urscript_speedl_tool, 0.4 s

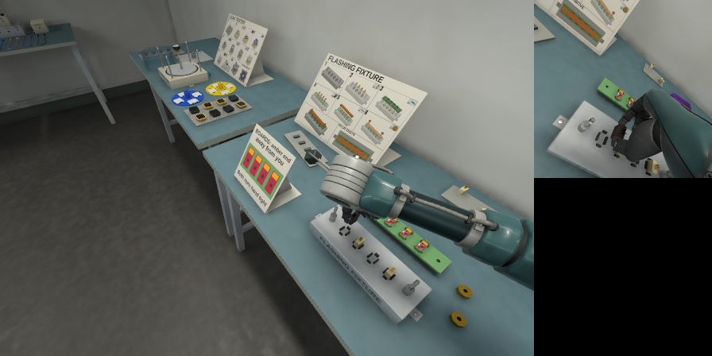R 211 482 345, 0 100 0, 83 0 56, 9, tips 15 30 124, 15 64 126, 7 44 68, -10 40 59, -21 39 54. Base. Camera 595, 0 71 70, 100 0 0

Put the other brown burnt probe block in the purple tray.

speedl(in_tool([-0.141, 0.149, -0.042, 0.01, -0.01, -0.08]), a=5)
rq_move(255)
set_thumb([0.000, 0.000, 0.000])
set_index([0.000, 0.000, 0.000])
set_middle([0.000, 0.000, -0.006])
set_ring([0.000, 0.001, -0.002])
set_little([-0.001, 0.002, -0.003])
set_base([0.000, 0.000, 0.000])
